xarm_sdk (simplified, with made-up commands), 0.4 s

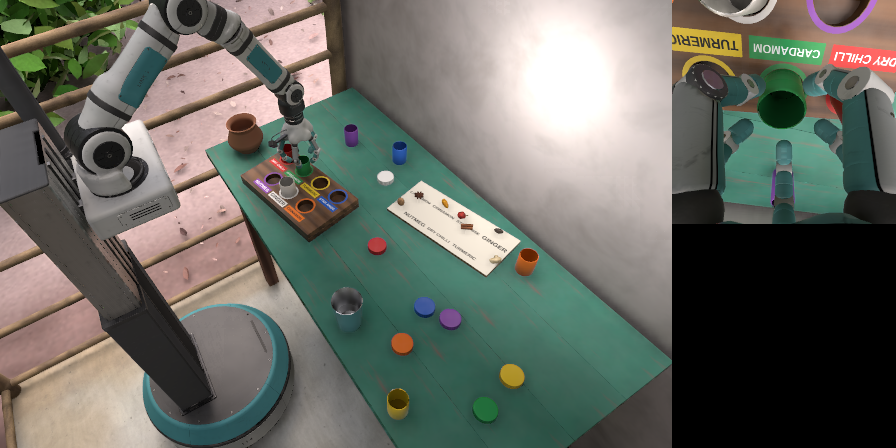R 573 109 101, 0 0 -100, 59 81 0, 63, tips 0 -39 147, 38 -12 147, 23 32 146, -23 32 146, -38 -13 147. Base. Camera 188 -1015 1123, 25 60 -76, 87 -48 -9
arm.set_servo_cartesian([572.8, 108.7, 100.8, 180.0, 0.2, 144.0])
arm.set_gripper_position(339)
arm.move_thumb(0.0, -39.5, 146.7)
arm.move_index(38.0, -12.2, 147.0)
arm.move_middle(23.2, 31.6, 146.4)
arm.move_ring(-23.4, 32.2, 146.3)
arm.move_little(-37.6, -12.5, 146.8)
base.move(0.0, 0.0, 0.0)

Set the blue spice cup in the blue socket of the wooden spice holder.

arm.set_servo_cartesian([588.6, 138.5, 124.0, 180.1, 0.1, 144.1])
arm.set_gripper_position(340)
arm.move_thumb(0.0, -40.5, 146.7)
arm.move_index(38.2, -12.2, 147.0)
arm.move_middle(23.3, 31.6, 146.3)
arm.move_ring(-24.3, 33.1, 146.2)
arm.move_little(-38.0, -11.8, 146.8)
